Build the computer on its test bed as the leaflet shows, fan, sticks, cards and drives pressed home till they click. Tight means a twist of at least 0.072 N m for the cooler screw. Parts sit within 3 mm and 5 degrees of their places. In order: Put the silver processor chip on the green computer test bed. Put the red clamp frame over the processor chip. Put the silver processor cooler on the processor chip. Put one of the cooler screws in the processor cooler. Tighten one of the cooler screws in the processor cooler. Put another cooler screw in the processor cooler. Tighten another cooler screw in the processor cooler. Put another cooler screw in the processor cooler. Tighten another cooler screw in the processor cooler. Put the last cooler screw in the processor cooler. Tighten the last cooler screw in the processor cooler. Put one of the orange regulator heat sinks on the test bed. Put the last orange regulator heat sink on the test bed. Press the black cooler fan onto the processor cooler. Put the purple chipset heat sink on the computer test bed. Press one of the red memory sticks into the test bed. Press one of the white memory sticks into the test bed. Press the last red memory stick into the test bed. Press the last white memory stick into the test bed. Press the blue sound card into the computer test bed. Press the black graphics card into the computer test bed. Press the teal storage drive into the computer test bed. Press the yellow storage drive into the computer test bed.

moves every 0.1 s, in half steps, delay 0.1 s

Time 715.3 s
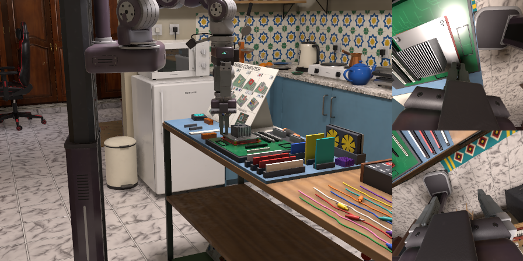C514 R518558599499600501514501401094e488440617 L523616703500600499402500517008e515488707

L498500509504614499500
L498500509504610499500
L498500509504586501500
L498500509502558502510
L498500509502530500505
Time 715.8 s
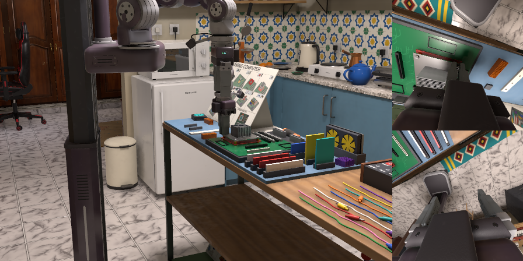C514 R518558599499600501514501401094e488440617 L523616703500600499456501590008e515488707

hold
L496498503502500500500
hold
hold
hold
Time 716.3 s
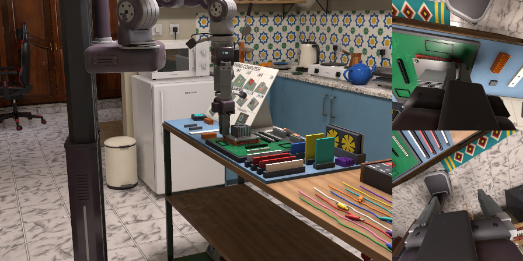C514 R518558599499600501514501401094e488440617 L524616704500600500464500593013e515488708

L493498506500452500500
L491498506500404500500
L493498506500386500500
L493498506498384502500
L495498505498384502500
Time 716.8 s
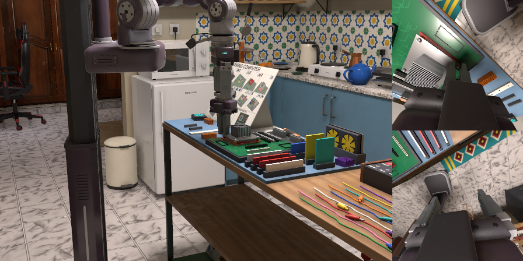C514 R518558599499600501514501401094e488440617 L523616704500600500415500552013e514488708

L495498505500382500500
L495498503500384500500
L496498501500386500500
L496500499500386500500
L496500499498386500500
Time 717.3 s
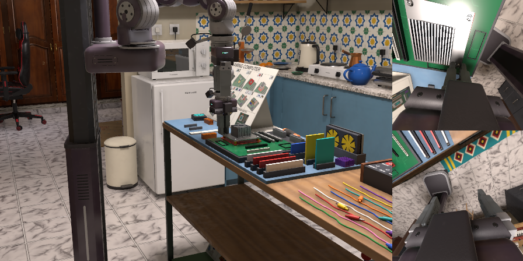C514 R518558599499600501514501401094e489440617 L523615704500600500414500449013e514488708

L498498500498388500500
L498498502498388500500
L498498502498388500500
L500498500498386500500
L500498502498386500500
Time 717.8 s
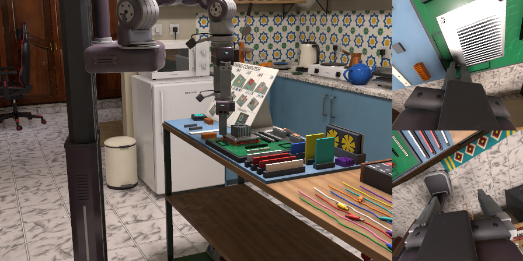C514 R518558599499600501514501401094e489440617 L523616704500600500503500400013e514488708

L499500504500386500500
L499500504500388500500
L496500503498388500500
L495498503498386500500
L496498503500386500500
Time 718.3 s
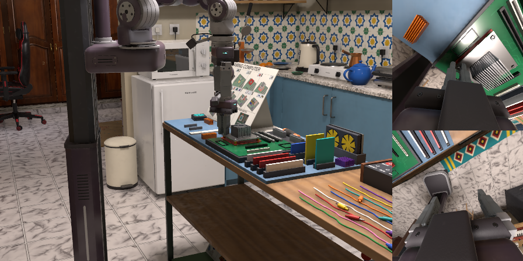C514 R518558599499600501514501401094e489440617 L523616704500600499589500454013e514488708

L496500503500388502500
L496500503498388500500
L498498500498388500500
L498498500498392500500
L498498500500414500500
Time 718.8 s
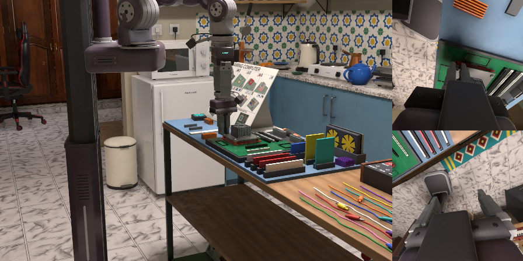C514 R518558599499600501514501401094e489440617 L523615704500600500583500555013e514488708

L500498502500440500487
L500498500500470500500
L498500500500490500500
hold
L498500502500510500500
